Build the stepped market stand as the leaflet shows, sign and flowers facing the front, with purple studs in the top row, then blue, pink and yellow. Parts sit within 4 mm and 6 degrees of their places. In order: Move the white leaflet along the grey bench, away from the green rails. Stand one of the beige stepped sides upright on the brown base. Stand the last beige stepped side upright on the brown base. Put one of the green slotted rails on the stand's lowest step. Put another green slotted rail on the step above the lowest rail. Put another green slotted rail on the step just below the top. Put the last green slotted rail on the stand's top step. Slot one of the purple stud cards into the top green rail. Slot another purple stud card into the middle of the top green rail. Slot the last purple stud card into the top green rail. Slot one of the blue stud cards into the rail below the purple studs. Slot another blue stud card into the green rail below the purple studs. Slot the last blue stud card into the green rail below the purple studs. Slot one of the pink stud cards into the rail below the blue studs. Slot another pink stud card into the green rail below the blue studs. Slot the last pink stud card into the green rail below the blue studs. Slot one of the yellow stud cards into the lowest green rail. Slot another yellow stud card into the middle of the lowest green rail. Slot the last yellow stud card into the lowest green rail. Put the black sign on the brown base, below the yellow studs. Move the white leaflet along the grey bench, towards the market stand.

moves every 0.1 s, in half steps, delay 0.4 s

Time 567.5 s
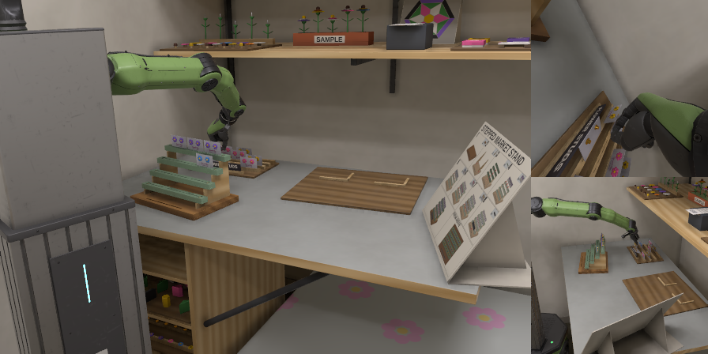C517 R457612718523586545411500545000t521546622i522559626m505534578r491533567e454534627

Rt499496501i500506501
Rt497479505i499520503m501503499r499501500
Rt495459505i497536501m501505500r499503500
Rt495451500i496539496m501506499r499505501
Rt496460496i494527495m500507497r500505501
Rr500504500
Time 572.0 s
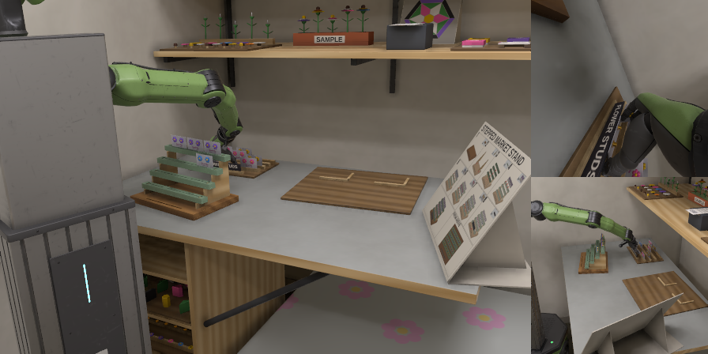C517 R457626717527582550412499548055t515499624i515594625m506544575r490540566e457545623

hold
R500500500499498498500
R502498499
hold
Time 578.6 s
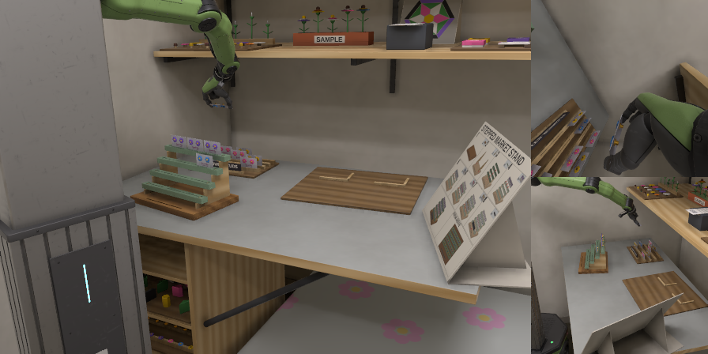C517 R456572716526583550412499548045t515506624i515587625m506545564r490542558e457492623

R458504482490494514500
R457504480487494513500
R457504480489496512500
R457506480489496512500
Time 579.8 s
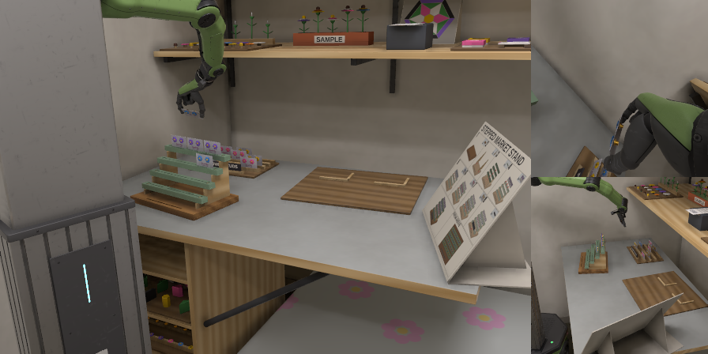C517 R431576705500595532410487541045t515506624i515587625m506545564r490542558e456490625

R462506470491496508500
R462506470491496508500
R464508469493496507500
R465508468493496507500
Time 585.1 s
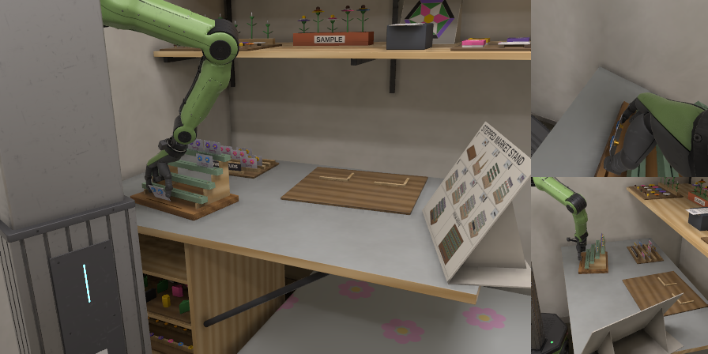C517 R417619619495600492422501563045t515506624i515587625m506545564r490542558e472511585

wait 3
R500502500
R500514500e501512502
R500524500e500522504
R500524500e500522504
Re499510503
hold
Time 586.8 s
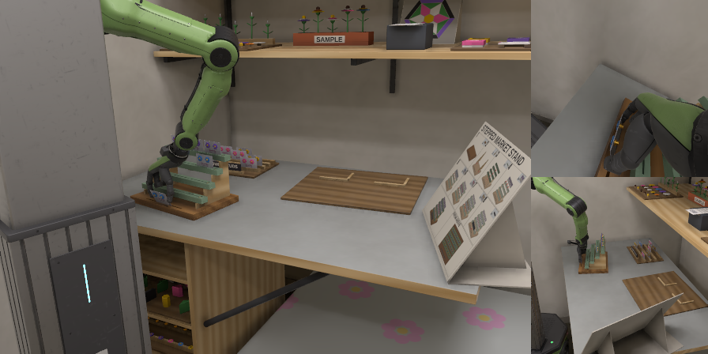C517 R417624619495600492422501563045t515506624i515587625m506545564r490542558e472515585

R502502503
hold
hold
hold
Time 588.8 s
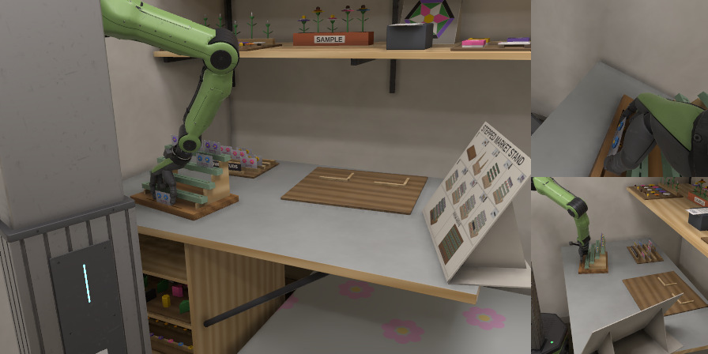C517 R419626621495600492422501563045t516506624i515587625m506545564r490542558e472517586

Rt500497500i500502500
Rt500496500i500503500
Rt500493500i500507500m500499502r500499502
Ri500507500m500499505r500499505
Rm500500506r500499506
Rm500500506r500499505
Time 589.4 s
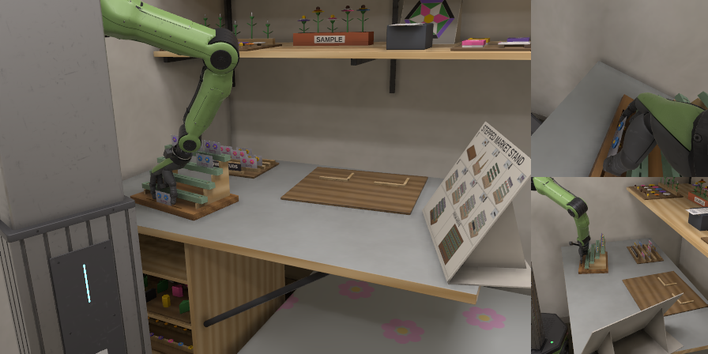C517 R419626621495600492422501563048t515504624i515589625m506545564r490542558e472517586

Rm500500505r500499504
hold
hold
R500496500m500500501
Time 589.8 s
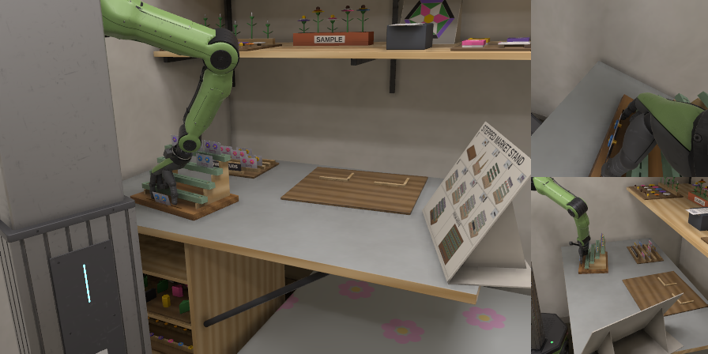C517 R419626621495600492422501563058t515498624i515597625m506544569r490541563e472517586

R500482500e500482500
R500464500e501464502
R499454498e500452504
R501452497e500452504
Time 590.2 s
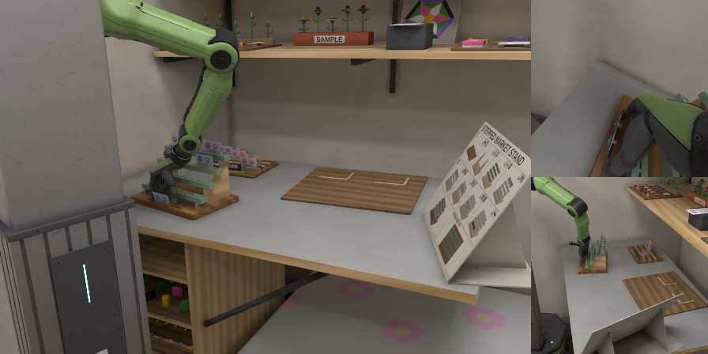C517 R419626621495600492422501563058t515498624i515597625m506544573r490540566e472517586

R502460499e501460497
R502474499502500499500e501474497
hold
hold
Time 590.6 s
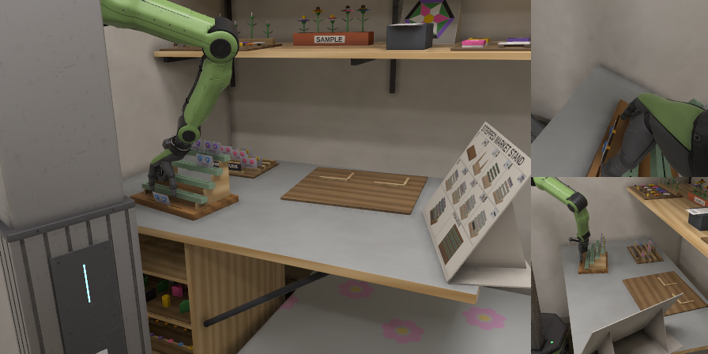C517 R419618621495600492422501563058t515498624i515597625m506544574r490540566e472510587

hold
hold
Rt506504500i505499500m499495499r500495498
Rt505519501i506490502
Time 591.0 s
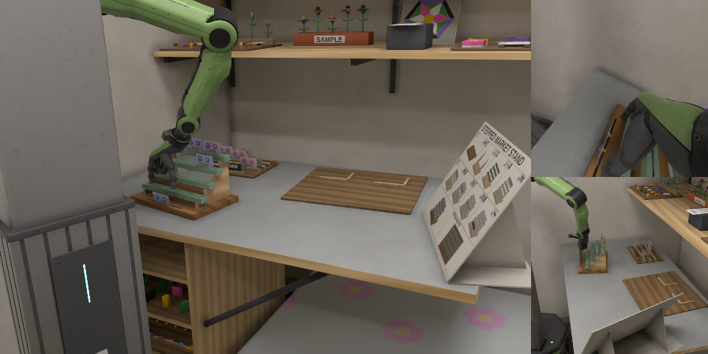C517 R419613621495600493422501562058t515498624i515597625m506544574r490540566e472504586

Rt502524502i505488502m500495499r500496499
Rt499521501i504489501m500496500r500497501
Rt499519500i502489501m500497501r500498502
Rt501519498i501490500m500498502r500498502
Ri500491500m500498503
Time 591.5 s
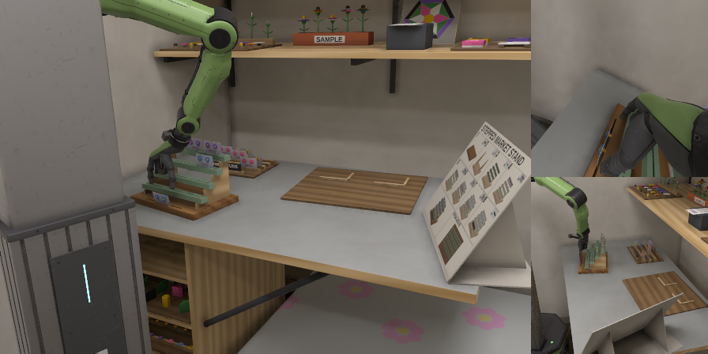C517 R419613621495600493422501563050t519503625i519594626m506540574r490536565e472504586

Rt501509499i499491500m500498503
Rt500503500i499492500m500498503
Ri499492500
Ri499491499
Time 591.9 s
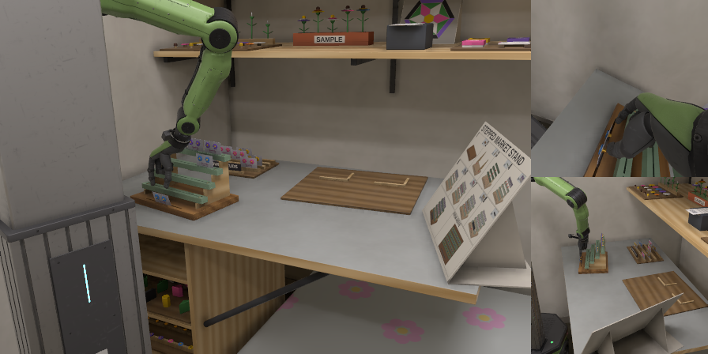C517 R419613621495600493422501562014t519529625i523579628m506536574r490533566e472504586

Ri499490498
R498498501498500501500i499490498
R498488504493498504500i500494499
R494480509489500505500
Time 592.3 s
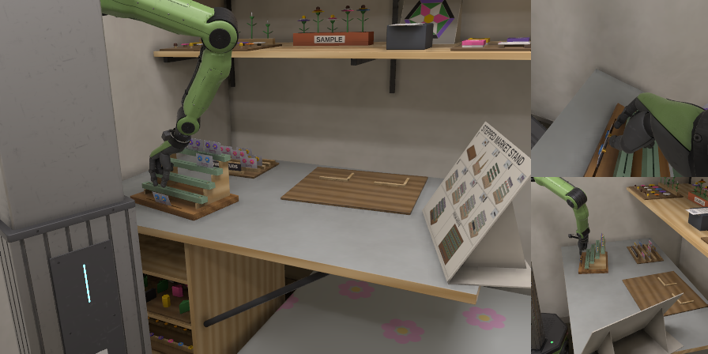C517 R419613621495600493422501562000t520538625i522569628m506534578r490533567e472504586

R485482510487510499500
R475484509489522490500t500499500
R474486507494532483500
R477484505497536481500
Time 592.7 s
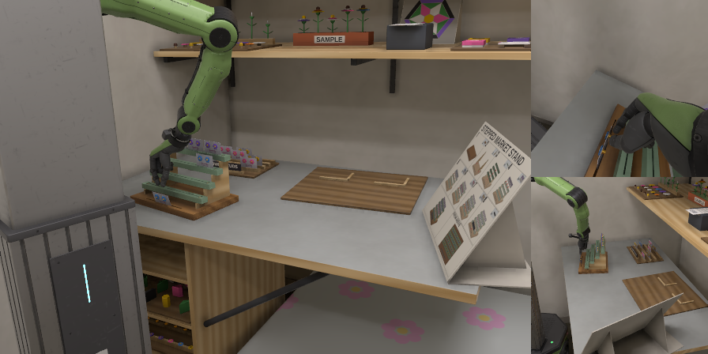C517 R419612621494599491422501562000t520538625i521558626m506534578r490533567e472503588

R479480501500536481500
R484474501502536480500
R487466499503538482500
R492460498503538482500
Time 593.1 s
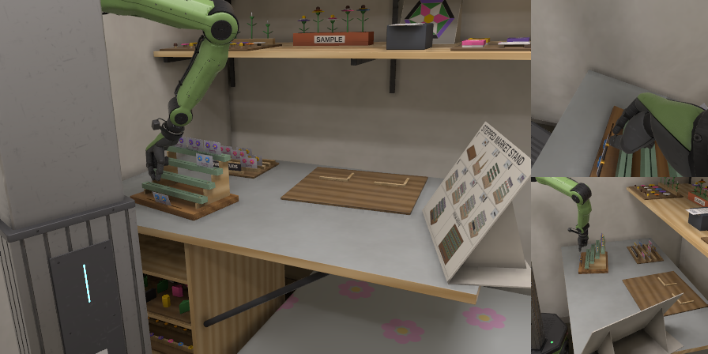C517 R415609623498599484432511573000t520537625i521557626m506534578r490533567e471499594

R495452496505540482500
R498448494508538486500
R500452493507532489500
R503462493506524491500
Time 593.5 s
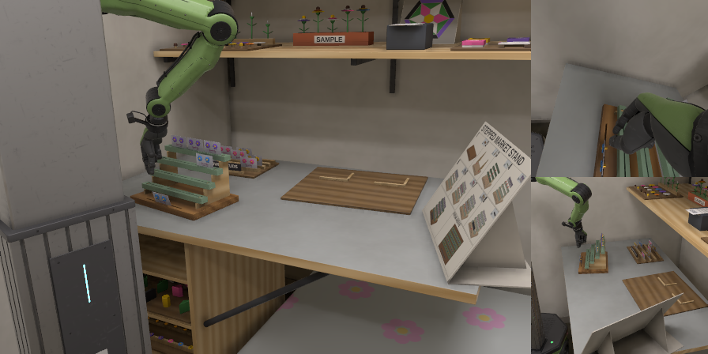C517 R411603623507598483457518589000t520537625i521557626m506534578r490533567e471500595

R502474496504516495500
R503484498502510496500
R502492499
hold
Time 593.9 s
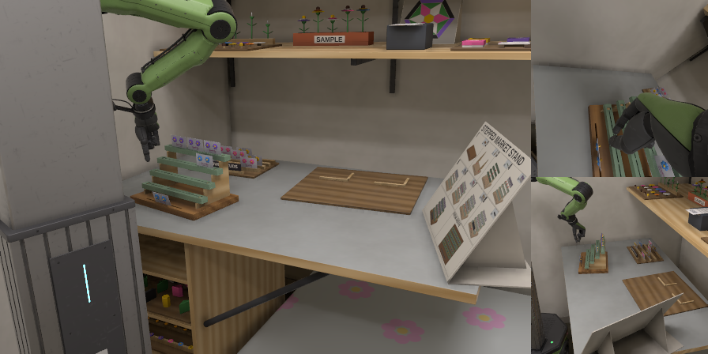C517 R411592622513598485486517597000t520537625i521557626m506534578r490533567e470499598

R500500500500500500500
hold
hold
hold
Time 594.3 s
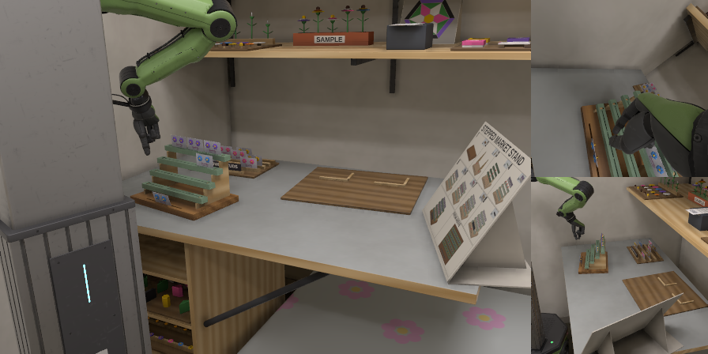C517 R411588622514598486495515599000t520537625i521557626m506534578r490533567e469498600

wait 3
B504500499
B515500495
R498502501 B526500491
B528500490
B519500493
B505500493
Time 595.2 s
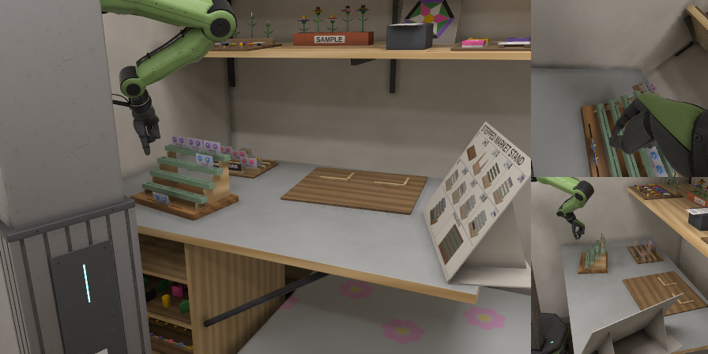C517 R411588622514598486495515599000t520537625i521557626m506534578r490533567e469498600

B495500485
B489500470
B485501455
B481501444
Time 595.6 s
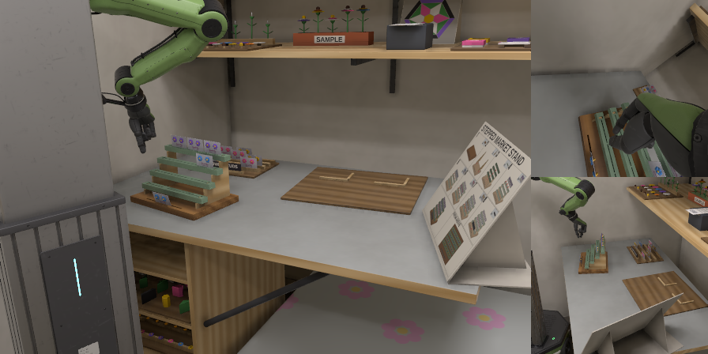C517 R406589630515598485497515599000t520537625i521557626m506534578r490533567e464498605

B478501437
R502498499 B477501432
R503498494 B476501429
B476501430
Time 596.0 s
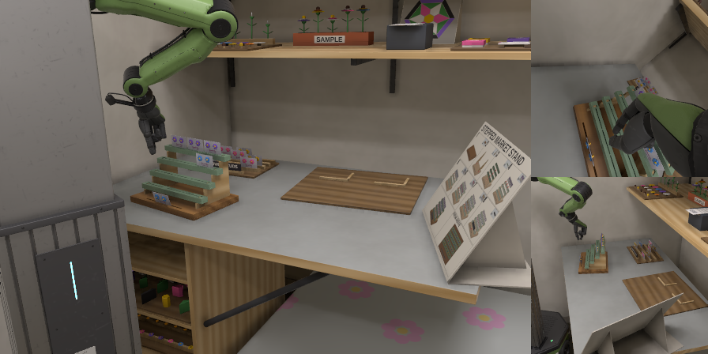C517 R418588622513598485505515599000t520537625i521557626m506534578r490533567e473498593

B478501435
B481501443
B485501454
B490501468
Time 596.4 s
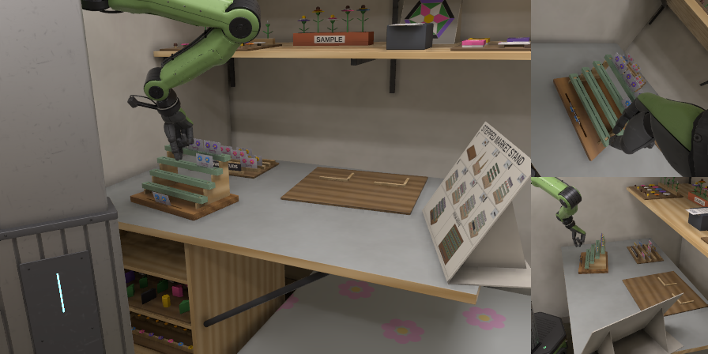C517 R440588602509598482525515596000t520537625i521557626m506534578r490533567e488497564

R498500503 B494500484
B496500500
B492500515
B484500532
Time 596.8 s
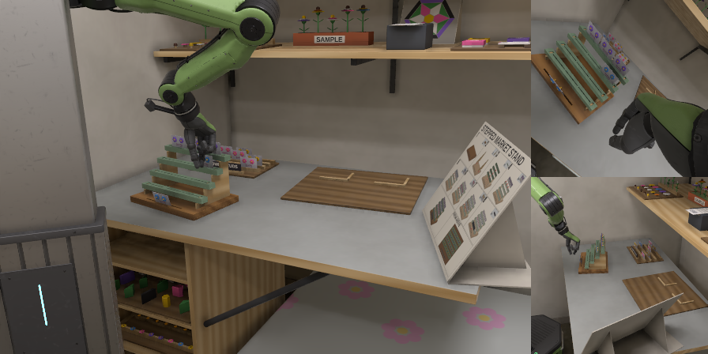C517 R456588581506598481542515590000t520537625i521557626m506534578r490533567e497497535

R499500497 B475499546
R499498495 B468499558
B463498565
B461498570
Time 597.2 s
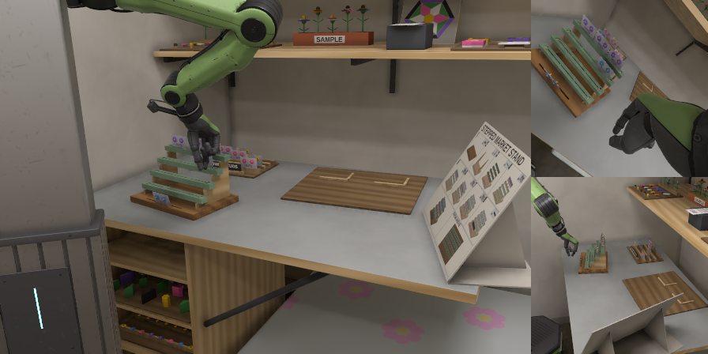C517 R457588578506598481543515589000t520537625i521557626m506534578r490533567e498498530

B461498570
B464498566
B468498558
B474499546
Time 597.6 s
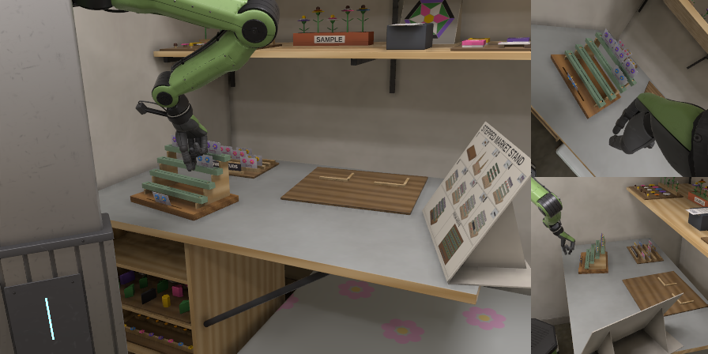C517 R449588577509598482528515595000t520537625i521557626m506534578r490533567e497499536

B482499532
B491500517
B498500507
R500502503 B500500510
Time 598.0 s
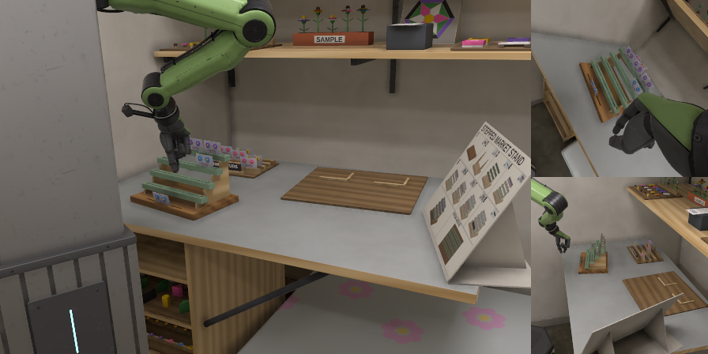C517 R440588575512598485508515599000t520537625i521557626m506534578r490533567e494499544

B500500522
B500500534
R499498498 B500500544
B500500553
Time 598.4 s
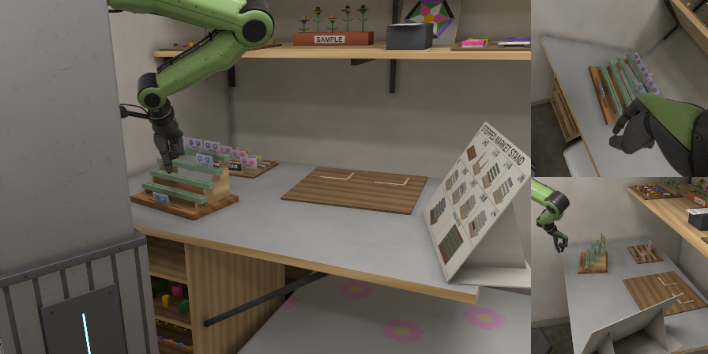C517 R436588574513598485502515599000t520537625i521557626m506534578r490533567e493499547

B500500562
R498500501 B499500568
R497500499 B499500573
B499500576
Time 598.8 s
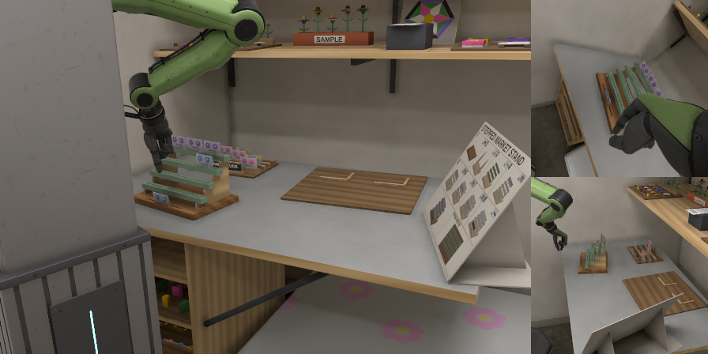C517 R428588578515598487492515599000t520537625i521557626m506534578r490533567e486498556

B500500577
B500500578
B500500576
B499500573
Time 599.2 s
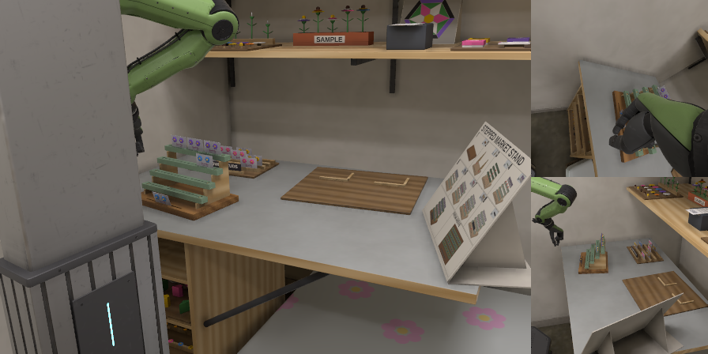C517 R407588583517598490472515595000t520537625i521557626m506534578r490533567e469499573

B499500568
B500500561
B500500553
B500500544
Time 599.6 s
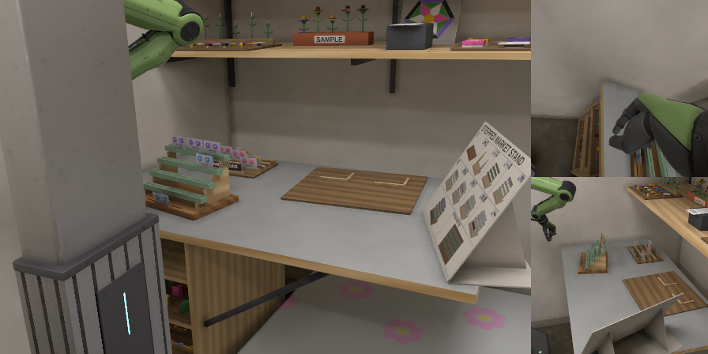C517 R382588583519598494451515586000t520537625i521557626m506534578r490533567e445499588

B499500534
R502500500 B500500522
B500500511
hold
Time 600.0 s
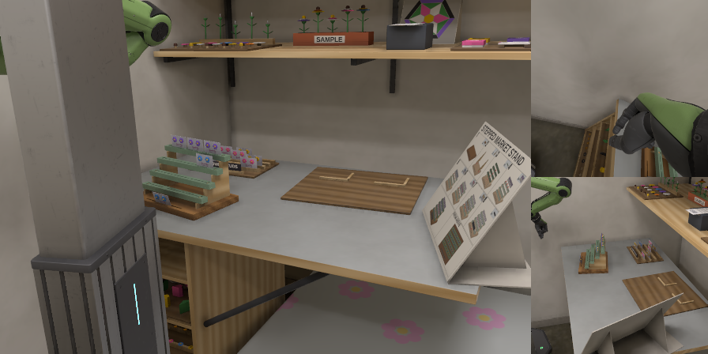C517 R364588579520598498436515575000t520537625i521557626m506534578r490533567e424499596

hold
R500498500 B500500500
R503488507504506499500
R510482516509514497500
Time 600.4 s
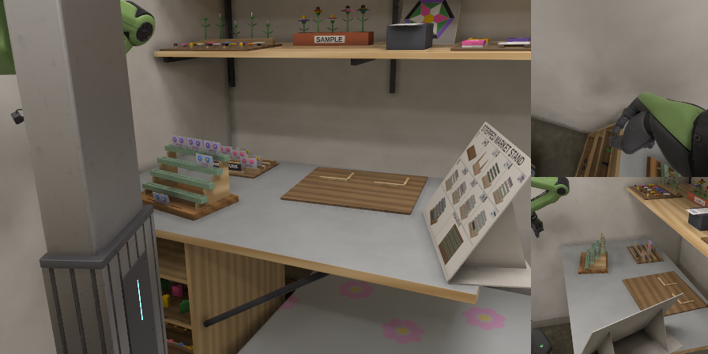C517 R356588576520598499430515570000t520537625i521557626m506534578r490533567e415498598

R519490532512524498500
R529502545514534500500
R539514555516540501500
R549520561516544501500
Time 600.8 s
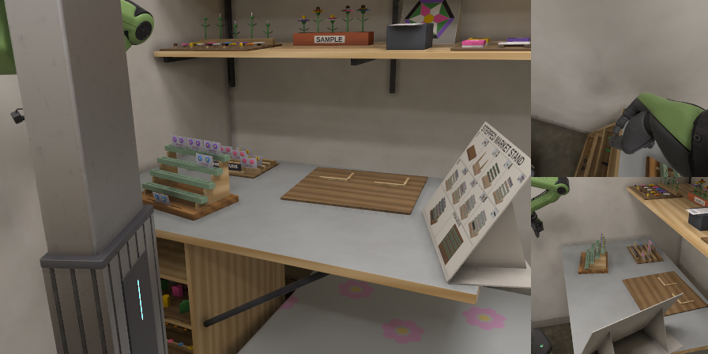C517 R357587577520598500431514571000t520537625i521557626m506534578r490533567e414497599

R555522560518546501500
R559522557518546501500
R564520551520546501500
R569518548520546501500
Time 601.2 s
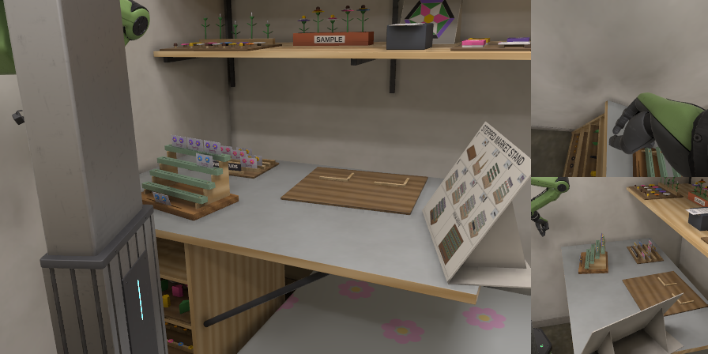C517 R363588586521598505450506586000t520537625i521557626m506534578r490533567e413496600

R574514545522544500500
R576510543524544500500
R577506537526542500500
R580502534528542501500
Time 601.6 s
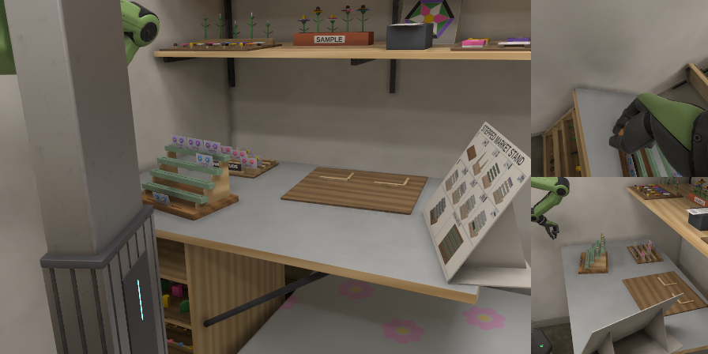C517 R376593599523597511483493598000t520537625i521557626m506534578r490533567e419500596

R580496530531540499500
R579492527531538499500
R571488522529532499500
R564486517527528498500
